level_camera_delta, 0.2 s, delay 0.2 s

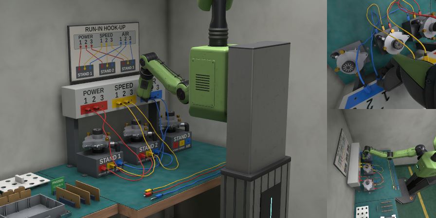R -78 465 2437, 4 50 87, -32 83 -46, 0, tips 17 39 123, 17 60 125, 7 45 63, -10 44 55. Base. Camera 733, 0 21 98, 100 1 0

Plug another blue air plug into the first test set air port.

R491499509501500501500t504536480i507461478m500500500r500500500 B500500500
